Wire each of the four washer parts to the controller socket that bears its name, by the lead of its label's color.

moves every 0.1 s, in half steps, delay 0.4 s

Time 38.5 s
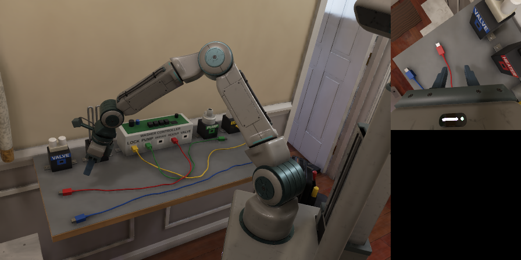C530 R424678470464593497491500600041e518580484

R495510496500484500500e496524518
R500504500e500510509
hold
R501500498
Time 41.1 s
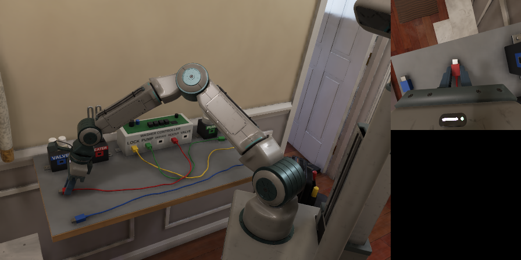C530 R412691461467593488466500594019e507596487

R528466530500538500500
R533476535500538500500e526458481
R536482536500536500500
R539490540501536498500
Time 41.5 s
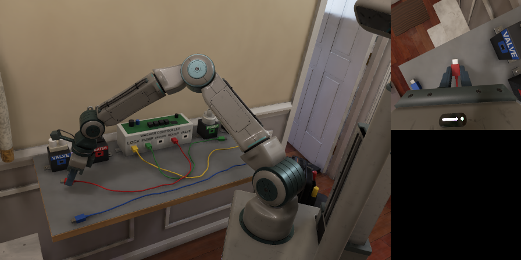C530 R415682464464593496490500600019e511584480

R539496540501538498500
R537500539500538500500
R536502542500538500500
R536506547500536500500
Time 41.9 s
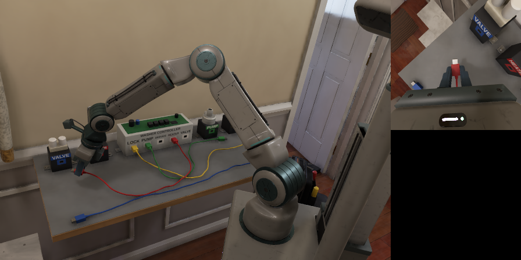C530 R421678471464593505514500599019e516577477

R530508546501536498500
R522514547501538498500
R515518549500538500500
R507520547502536501500e483512499
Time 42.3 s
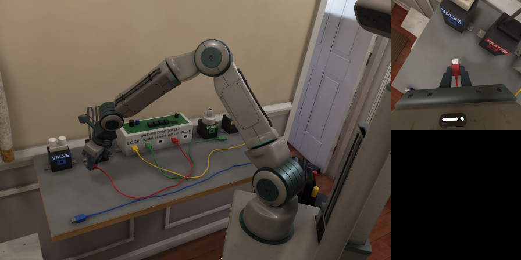C530 R429678479467593514540500592019e519571472

R501520542502536501500
R494520532500538500500
R493516525500538500500
R495512515500532500500
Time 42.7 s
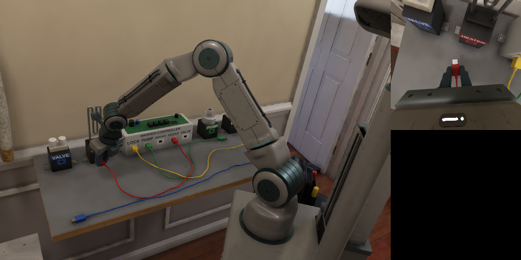C530 R433681490473593523566500575019e517571470

R498506510500526500500
R498502504500516500500
hold
hold
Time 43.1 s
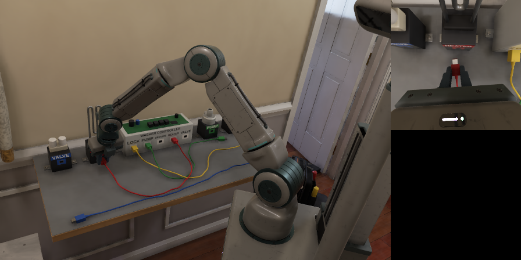C530 R432685496480594529583500556019e512574468

hold
R497500512
R493500521501500503500
R491500525
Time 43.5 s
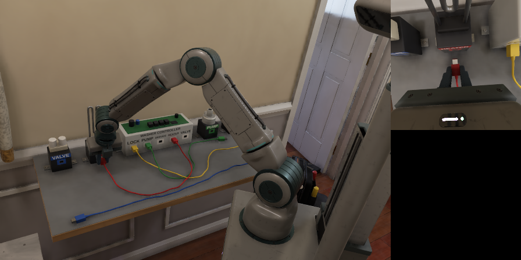C530 R432685496482594531587500550019e510575467

R492500518
R492500514
R492500514
R491500516
R489502519502500501500
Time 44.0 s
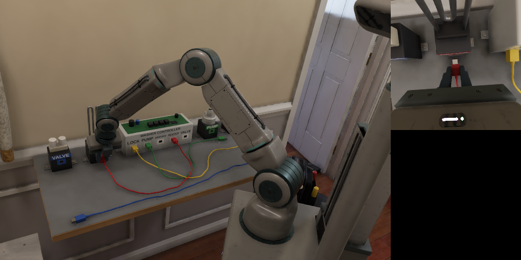C530 R431685500481593531587501550019e510577469

R487502525
R487502525
R485502524505500504500
R487502523506500505500
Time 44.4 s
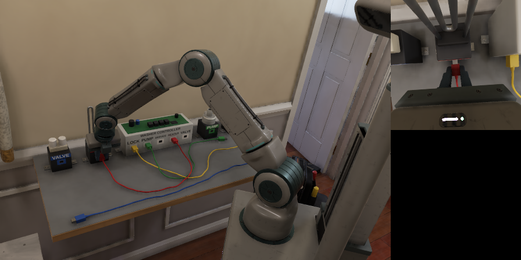C530 R429685502482593531587500550019e509578471

R497502507503500503500
R503500499500500500500
R503500497498500499500
R503500497
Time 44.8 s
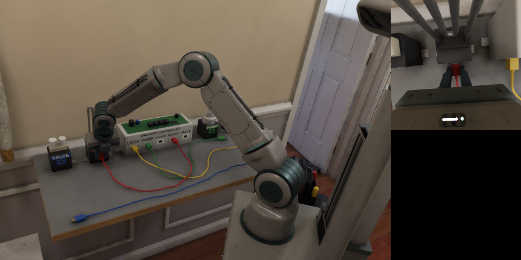C530 R428685504482593532587500550019e509579471

R503500497
hold
R503500499500500500519
R502500496
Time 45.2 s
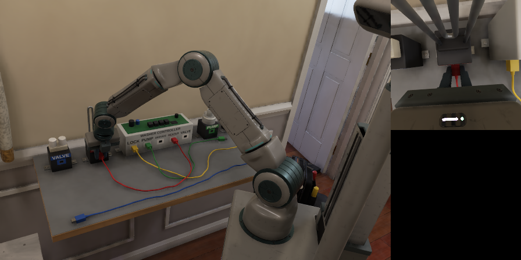C530 R428685504481593531587501550019e509579471

hold
hold
hold
R502500501
R501500503
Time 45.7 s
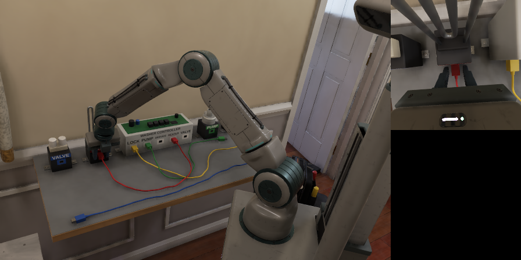C530 R429685504481593531586501550038e509578471

hold
hold
R502492495
R505484489500498500500
R507476479500488500500
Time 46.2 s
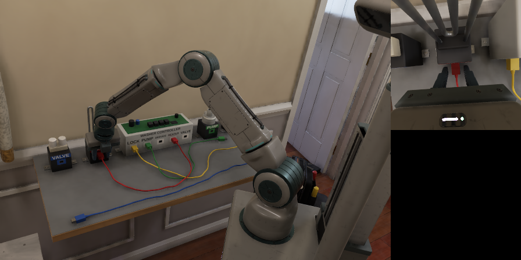C530 R429685504481593531587501550038e509578471

R509472471501478498500
R510472458500470500500
R511476448500464500503e533474500
R511482441500462500500e530478501
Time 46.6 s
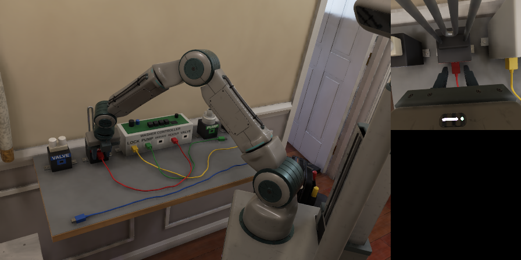C530 R429683502481593531586501551038e511576470

R508488438498462499500
R506494434498462499500
R505496436500462500500
R507500437501462498500
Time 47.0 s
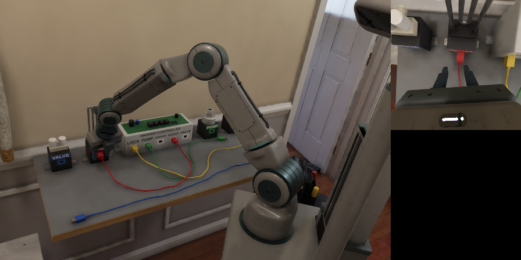C530 R431678493474593526572500569041e518570469

R506502434500462500500
R506502434500462500500
R505500436500462500500
R507500437498464499500
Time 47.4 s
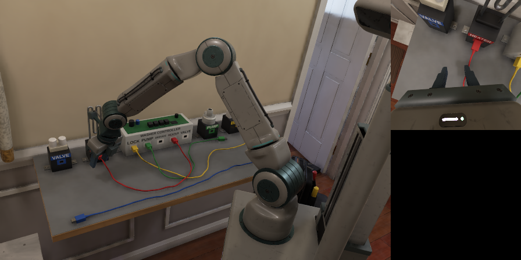C530 R432677479469593518550500586041e521567468

R507502435498464499500e505502513
R507502435500462500500e501504513
R506502434500462500500e499506513
R506504434500462500500
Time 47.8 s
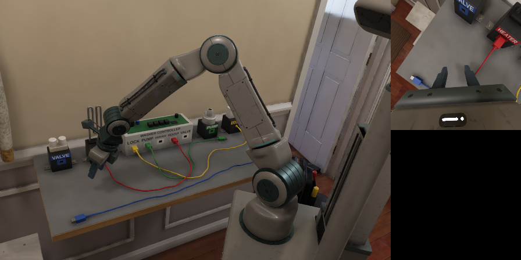C530 R433677466465593509525500597041e522566468

R506506434500462500500
R505508436500462500500
R504512438499462497500
R502518448498462499500
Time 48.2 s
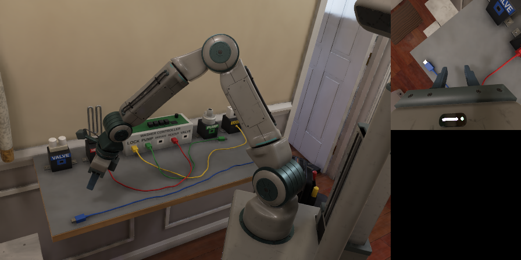C530 R435677452464593499498500600041e522567470

R498522460500464500500
R496520474500468500500
R496514485500472500500
R499508497500484500500
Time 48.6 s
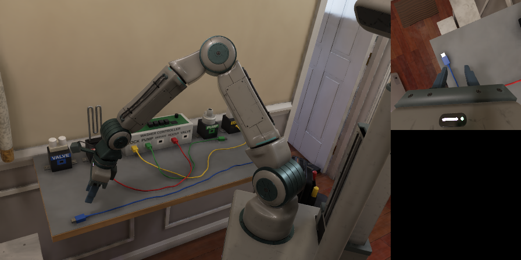C530 R436679439466594490471500596041e519571473

hold
hold
hold
R492518499500494500500
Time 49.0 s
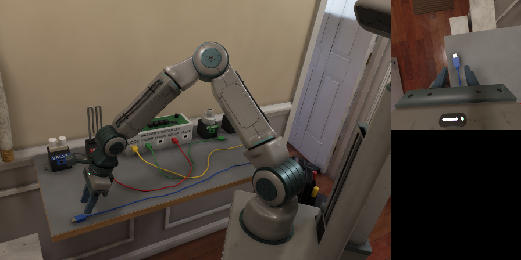C530 R435683434469594483450500587041e517577478

R485536495500490500500e473538516
R481546494500492500500e468542512
R485542493e471530500
R492530494e479516493
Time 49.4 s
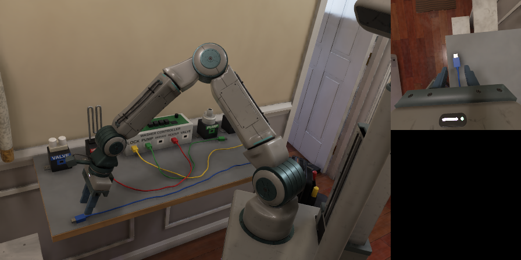C530 R435683434469594482450500587041e517577478

R494518495e487508494
Re495504498
hold
hold
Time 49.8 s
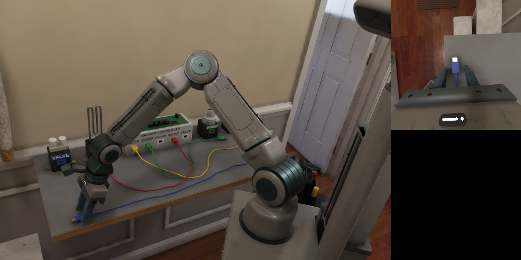C530 R432691433470594481446500584041e511584480

R500500500500500500460
hold
hold
hold
